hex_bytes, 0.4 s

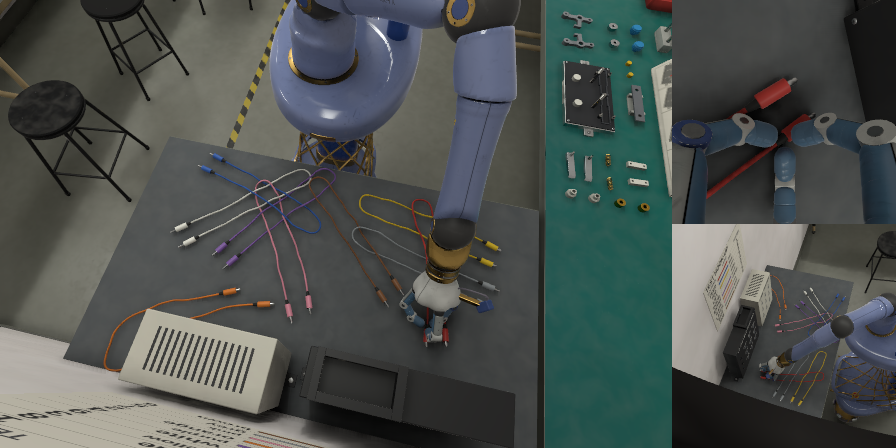R 206 803 111, -2 84 -55, -89 -27 -38, 14, tips 0 -15 132, 13 8 133, -13 8 132. Base. Camera 809, 2 92 39, 100 -2 0

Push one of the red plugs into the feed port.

81D80E7CD800800800E4A800800800800800800800800800800800800
